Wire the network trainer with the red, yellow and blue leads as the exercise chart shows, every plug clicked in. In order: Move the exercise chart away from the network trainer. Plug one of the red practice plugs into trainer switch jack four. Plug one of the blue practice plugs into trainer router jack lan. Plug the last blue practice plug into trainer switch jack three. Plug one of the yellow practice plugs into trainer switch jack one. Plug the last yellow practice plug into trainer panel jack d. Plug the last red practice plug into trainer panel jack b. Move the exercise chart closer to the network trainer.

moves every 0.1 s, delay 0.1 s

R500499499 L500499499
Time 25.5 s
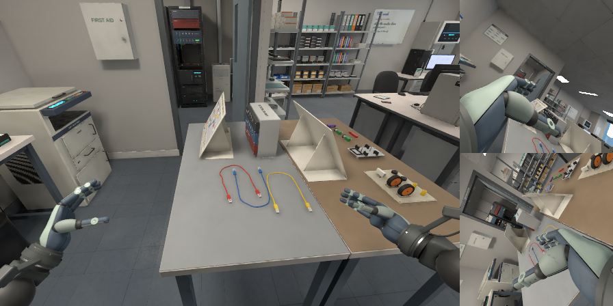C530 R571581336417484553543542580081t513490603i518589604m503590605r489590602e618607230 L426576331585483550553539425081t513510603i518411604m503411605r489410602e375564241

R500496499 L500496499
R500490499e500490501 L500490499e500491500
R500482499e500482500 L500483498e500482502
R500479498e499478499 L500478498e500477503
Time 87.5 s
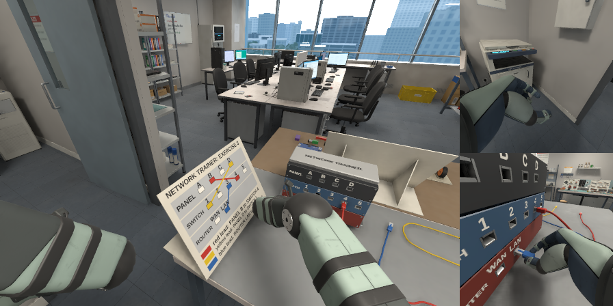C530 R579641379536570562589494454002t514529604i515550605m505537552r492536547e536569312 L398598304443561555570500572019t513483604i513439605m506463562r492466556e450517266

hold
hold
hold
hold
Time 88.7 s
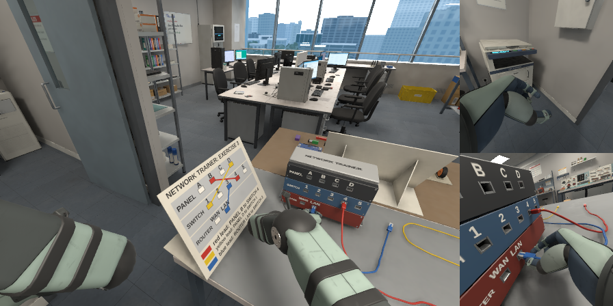C530 R580642380545540580588496452003t512529604i513551605m505537552r492536547e532580311 L398599304443561555570500572019t513483604i513439605m506463562r492466556e450517266

R502501500516501493500
R502500500515501493500i501491497e493537491
R501499500510500495500
R501498501505499498500
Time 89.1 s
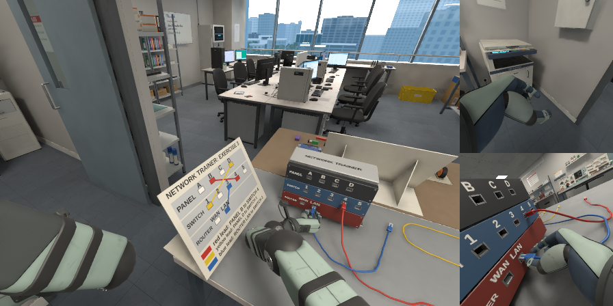C530 R580642380548519585587498451003t512529604i514551605m505537552r492536547e529592309 L398599304443561555570500572019t513483604i513439605m506463562r492466556e450517266

hold
R502498500501500500500i501492498
Rt503511497i502489496m500500501r500500501
R502497501501500501500t504521492i504479491m500500502
R502497501502500502500t506532483i507469482
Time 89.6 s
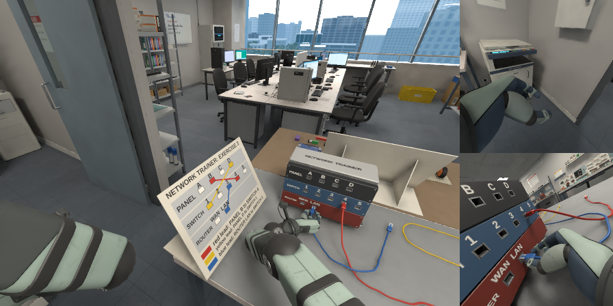C530 R580642380548517586587498451003t511529604i513550605m505537552r492536547e529595308 L398599304443561555570500572019t513483604i513439605m506463562r492466556e450517266

R503497503502500502500t506532482i507469481
R504497506i507469481m500500499
R504497508
R505498509t506531483i507468481
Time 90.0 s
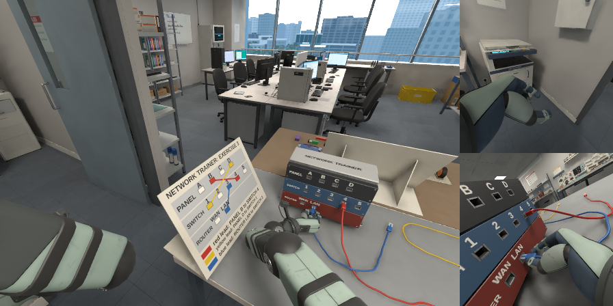C530 R580642381548517586587501451001t511530603i513550605m505537554r492536547e529594309 L398599305443561555570500572019t513483604i513439605m506463562r492466556e450517266

R505499510
R505499509
hold
hold
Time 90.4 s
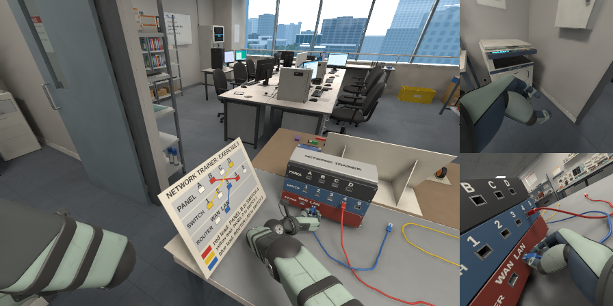C530 R580642383549517586587501451000t510531603i513550605m505537553r492536547e530597309 L398599305443561555570500572019t513483604i513439605m506463562r492466556e450517267

hold
R503499503
R502499500
R501499498
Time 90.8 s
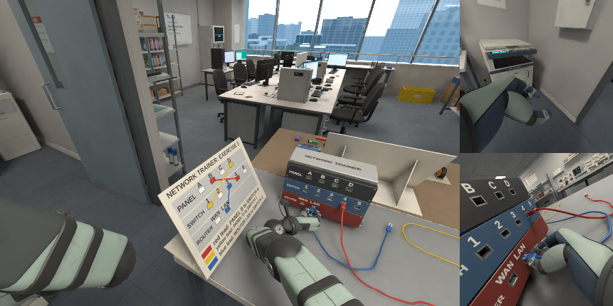C530 R580642383548517586587501451001t510530603i513550605m505537553r492536547e530597309 L398599305443561555570500572019t513483604i513439605m506463562r492466556e450517267

R500499497
R500498497
hold
hold
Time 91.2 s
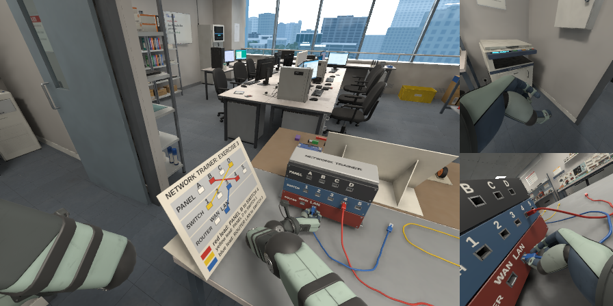C530 R580642381548517586587501451001t510530603i513550605m505537553r492536547e529594308 L398599304443561555570500572019t513483604i513439605m506463562r492466556e449517266

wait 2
Rt507531484
Rt505523490i504477488m500500502r500499501
Rt503503499i501495498m500499506r500498505
R499498497t503489501i499510500r500498506
Rt503487501i499512500m500500507r500498506
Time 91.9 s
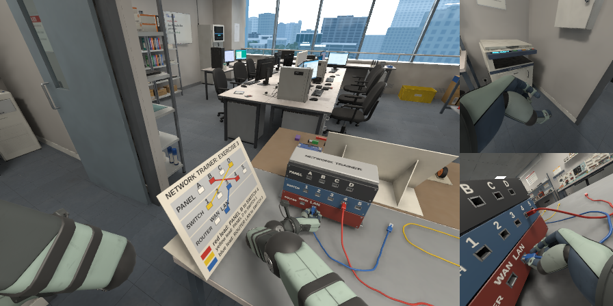C530 R580642381548517586587501451002t510529604i514550605m505537555r492535549e529593308 L398599304443561555570500572019t513483604i513439605m506463562r492466556e449517266

R500499498t503487501i499512501r500500506
Rt500494500i499505500m500500502r500501505
Rt500499500m500500501r500501504
Ri500499500m500500501
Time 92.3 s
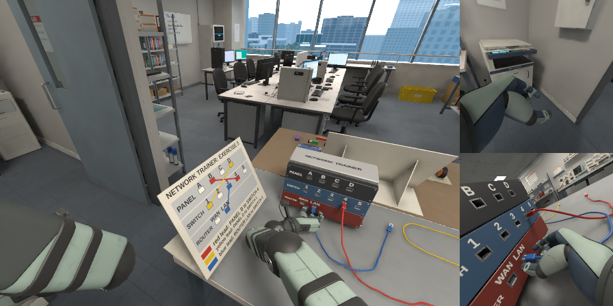C530 R580641381548517586587501451021t513517605i513562605m505537561r492533556e529593309 L398599304443561555570500572019t513483604i513439605m506463562r492466556e450517266

R501499498i500499500
hold
R500499497r500501500
R499498496
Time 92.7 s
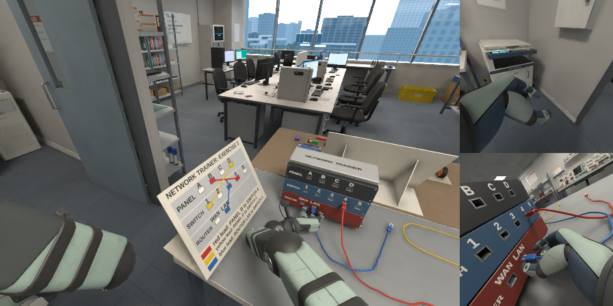C530 R580641381548517586587501451019t513517604i513561605m505536562r492534557e529593309 L398599304443561555570500572019t513483604i513439605m506463562r492466556e450517266

R497495492r500500499
R494490486
R489480475
R488471465500499500500r500500499e482452498
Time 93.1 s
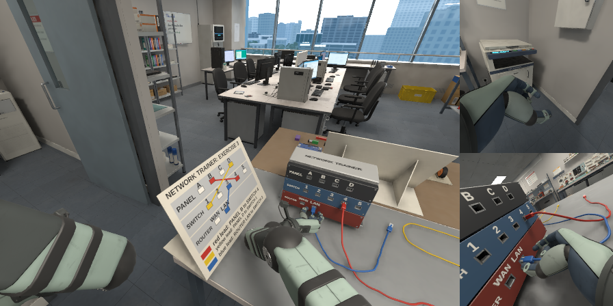C530 R578640378548517586587501451019t513517604i513561605m505536562r492534557e528588309 L398599304443561555570500572019t513483604i513439605m506463562r492466556e449517266

R499464465496496501500e489438495
R513460468491494503500
R523459471488493504500
R527458472487492504500
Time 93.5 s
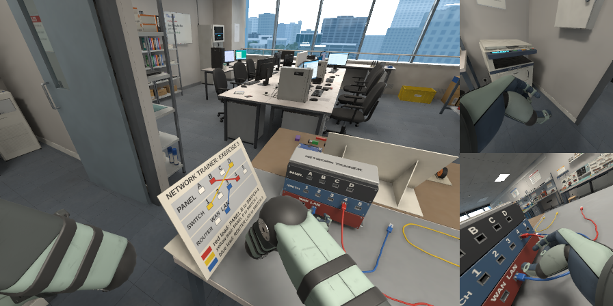C530 R578627365543523587590500456019t513517604i513561605m505536562r492534556e526564308 L398599304443561555570500572019t513483604i513439605m506463562r492466556e450517266

R529458472487491504500
R528457473487491504500
R528457473488492504500
R528457472488492504500
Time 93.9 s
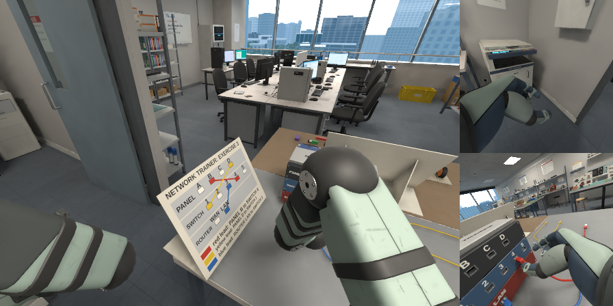C530 R588610354530541586594499467019t513517604i513561605m505536562r492534556e537534299 L398599304443561555570500572019t513483604i513439605m506463562r492466556e449517266

R523464476489493504500
R518472481491494503500
R510483489
R503493496498499500500
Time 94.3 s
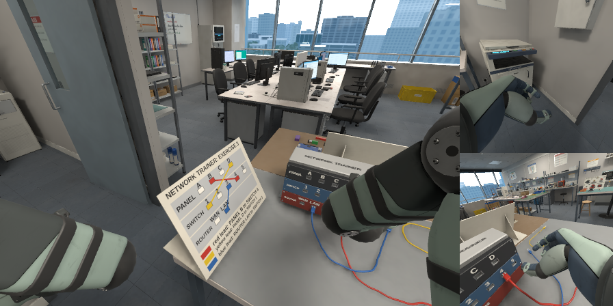C530 R597596344519556581597500477019t513517604i513561605m505536562r492534556e554514279 L397599305443561555570500572019t513483604i513439605m506463562r492466556e449517267

R499498500
R499499500500500500500
hold
B500497497
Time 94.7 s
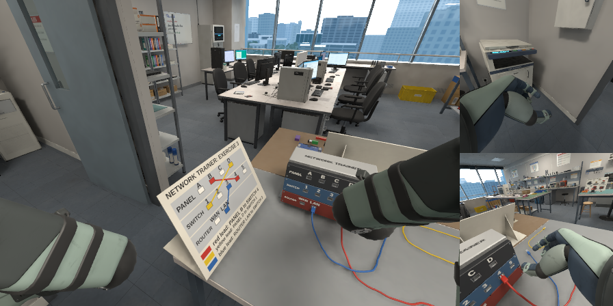C530 R598594343518557580598500478019t513517604i513561605m505536562r492534556e556513276 L398599305443561555570500572019t513483604i513439605m506463562r492466556e449517266

B499490491
B497482484
B496473476
B495465469
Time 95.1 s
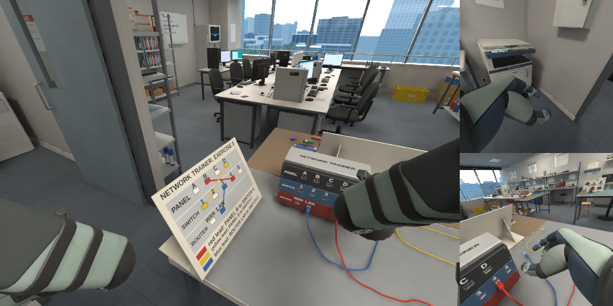C530 R599594343518557580598500478019t513517604i513561605m505536562r492534556e558513276 L398599305443561555570500572019t513483604i513439605m506463562r492466556e451517266

B494458462
B492452456
B491447451
B490443447
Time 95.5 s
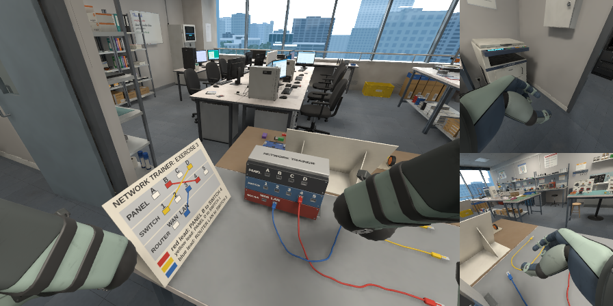C530 R599594343518557580597500478019t513517604i513561605m505536562r492534556e557513276 L398599304443561555570500572019t513483604i513439605m506463562r492466556e450517266

B489439444
B488436441
B488435440
B488434439
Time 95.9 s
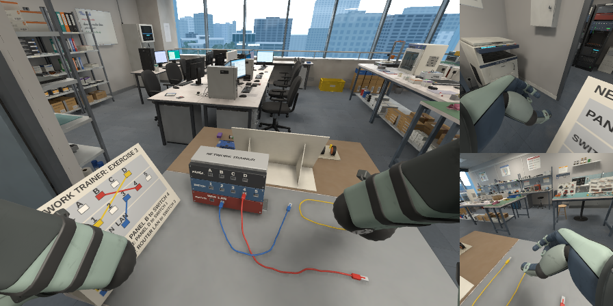C530 R598594343518557580598500478019t513517604i513561605m505536562r492534556e556513276 L398599304443561555570500572019t513483604i513439605m506463562r492466556e450517266

B488434440
B489437443
B490441446
B490445449
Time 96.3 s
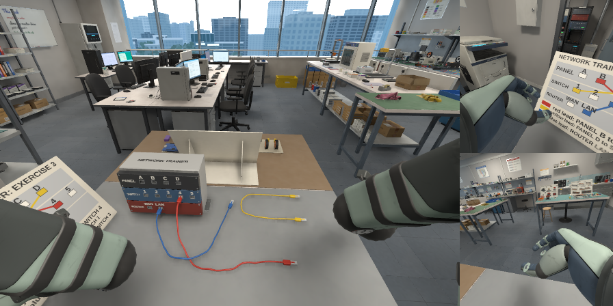C530 R598595343518557580598500478019t513517604i513561605m505536562r492534556e556513276 L397599304443561555570500572019t513483604i513439605m506463562r492466556e449517266

B491450453
B493455459
B494462466
B495469472
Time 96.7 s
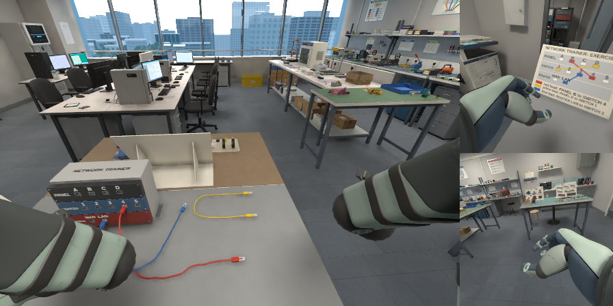C530 R598594343518557580598500478019t513517604i513561605m505536562r492534556e555513276 L397599304443561555570500572019t513483604i513439605m506463562r492466556e448517266

B497477479
B498486487
hold
hold
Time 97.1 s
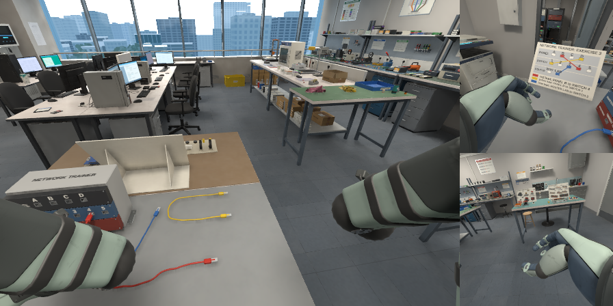C530 R597595343518557580598501478019t513517604i513561605m505536562r492534556e554513276 L397598304443561555570501572019t513483604i513439605m506463562r492466556e447517266

hold
hold
hold
hold
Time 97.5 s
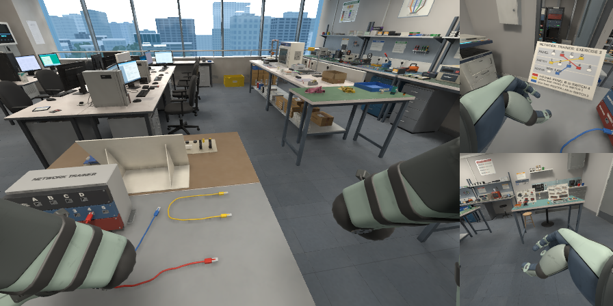C530 R598594343518557580598500478019t513517604i513561605m505536562r492534556e557513276 L398599305443561555570500572019t513483604i513439605m506463562r492466556e450517266

hold
hold
hold
hold
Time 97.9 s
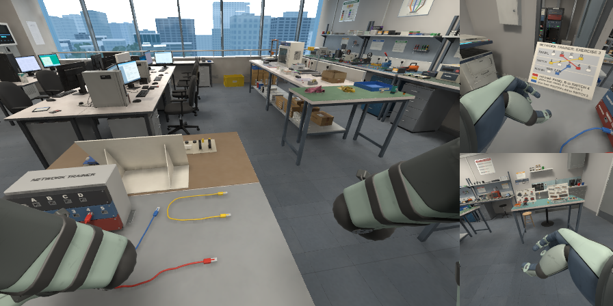C530 R598594343518557580598500478019t513517604i513561605m505536562r492534556e556513276 L397599305443561555570500572019t513483604i513439605m506463562r492466556e449517266

hold
L504505510500504500500
L508511523500509500500
L512517535499513500500
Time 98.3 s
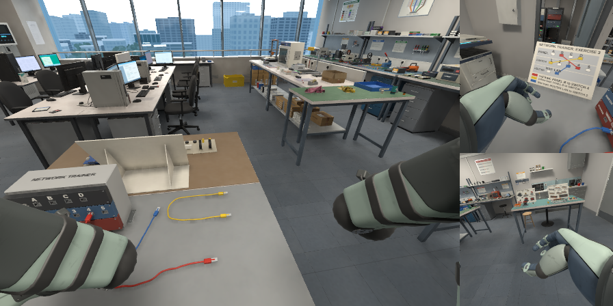C530 R598594343518557580598500478019t513517604i513561605m505536562r492534556e556513277 L398599306444561556571500570019t513483604i513439605m506463562r492466556e450518267

L513519541499515499500
L514520543499516499500
L514521543500517499500
L514521543500517500500
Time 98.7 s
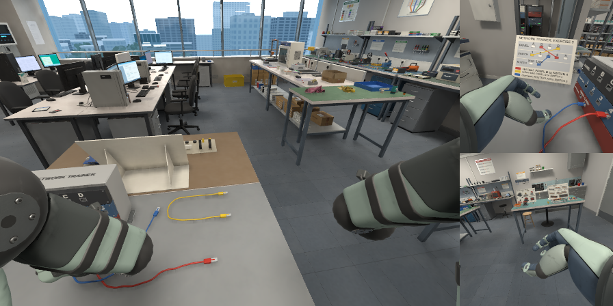C530 R598594343518557580598500478019t513517604i513561605m505536562r492534556e556513276 L403606320455562564582501557019t513483604i513439605m506463562r492466556e452524274

L514520544500517500500
L515520544499517499500e493522518
L514520543499517499500e486522517
L513521544500517499500e489524517
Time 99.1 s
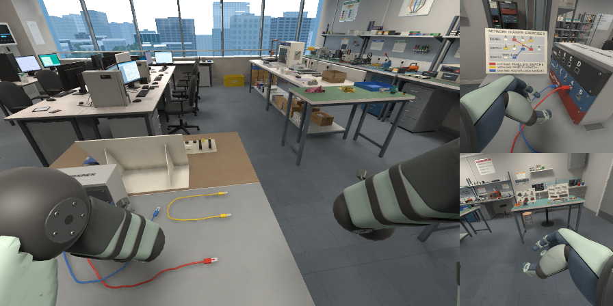C530 R598594343518557580598500478019t513517604i513561605m505536562r492534556e556513276 L411616342474563573594501533019t513483604i513439605m506463562r492466556e452533282

L513521544500517500500
L514520544500517500500
L514520543499516499500
L512522540499516499500
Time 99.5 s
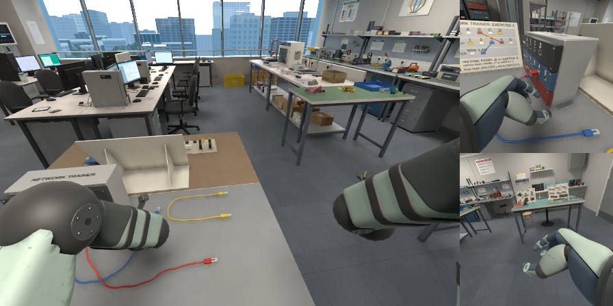C530 R598594343518557580598500478019t513517604i513561605m505536562r492534556e556513276 L418625361492564577600501510019t513483604i513439605m506463562r492466556e450543288

L510524535500514499500
L506526525
L503526517500503500500
L502523510
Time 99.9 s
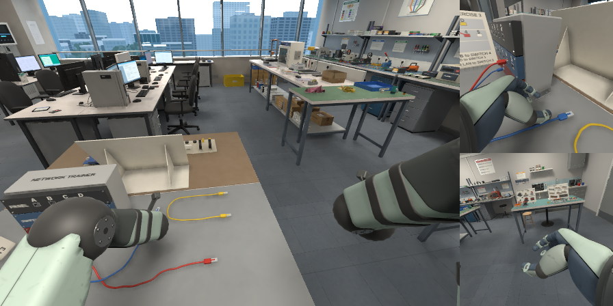C530 R598594343518557580598500478019t513517604i513561605m505536562r492534556e556513276 L423635376506564576600500492019t513483604i513439605m506463562r492466556e448554293

L501518505
L500510501
hold
hold
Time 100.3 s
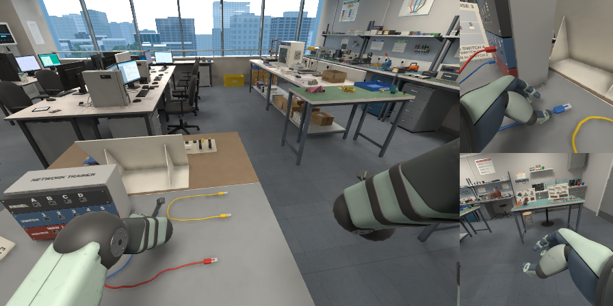C530 R598594343518557580598500478019t513517604i513561605m505536562r492534556e556513276 L424643379507564576600500491019t513483604i513439605m506463562r492466556e448563295

hold
hold
L501503507500502500500
L503507516500503500500t500499500i500501500
L505511521500503499500t500497500i500503500
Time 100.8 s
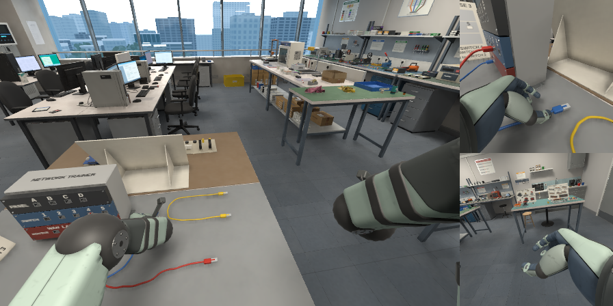C530 R598594343518557580598500478019t513517604i513561605m505536562r492534556e556513276 L424644381508565576599500490019t513483604i513439605m506463562r492466556e448564296

L505512521501503499500t501488498i502512498m500500499r500500498
L503513513501503500500t500498500i500502500m500500501r500501500
L501512503
L499508498i499495501r500500501
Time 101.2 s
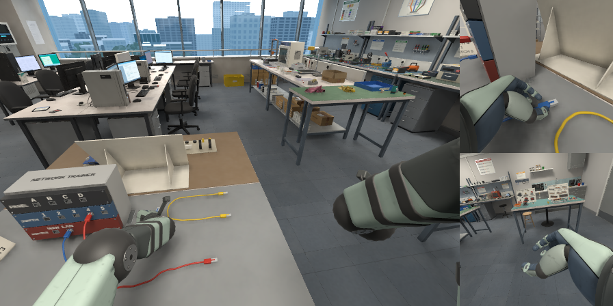C530 R598595343518557580598500478019t513517604i513561605m505536562r492534556e556513276 L426650388511564576599500486010t513477604i513445605m506463562r492466555e449574296

L499505498
hold
Lt500501500
hold
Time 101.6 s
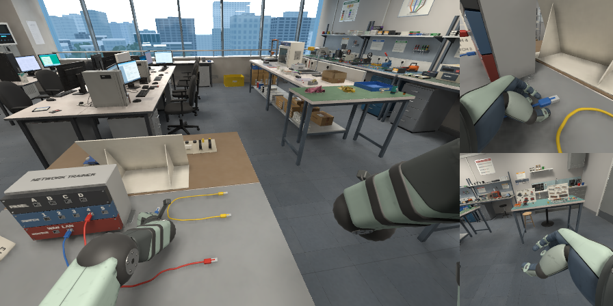C530 R598594343518557580598500478019t513517604i513561605m505536562r492534556e556513276 L426652388511564576599500486015t513480604i513441605m506463563r492466556e449577296

hold
hold
hold
L499498498
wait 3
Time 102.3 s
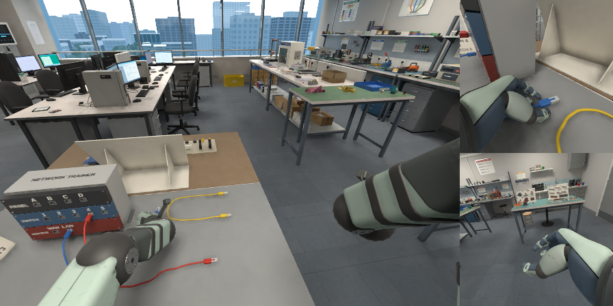C530 R598594343518557580598500478019t513517604i513561605m505536562r492534556e556513276 L426651388511564576599500486015t513480604i513441605m506463563r492466556e449577296

L500500498
L500501498
L500501498
L499502499
L499503499
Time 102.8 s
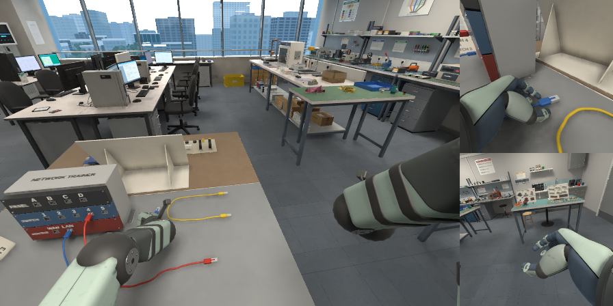C530 R598594343518557580598500478019t513517604i513561605m505536562r492534556e556513276 L426652388511564576599500486015t513480604i513441605m506463563r492466556e449577296

L500499499
hold
Lt499500500
L499499498
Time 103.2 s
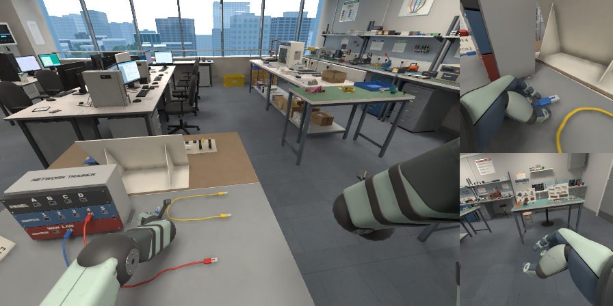C530 R598595343518557580598500478019t513517604i513561605m505536562r492534556e556513276 L426652388511564576599500486016t513480604i513441605m506463563r492466556e449578296

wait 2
L499499499t499499500i500501500
L498499500t500496500i500504500
Lt500495500i500505500
hold
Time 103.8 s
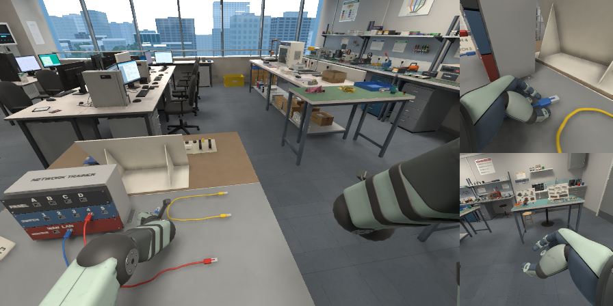C530 R598594343518557580598500478019t513517604i513561605m505536562r492534556e556513276 L426652389511564576599500486013t513479604i513443605m506463563r492466556e449578297

Lt500496499i501505499m500500499r500500499
Lt500490497i501510497m500500497r500500498
Lt500490497i501510497r500500497
Lt500490497i501509497m500500497
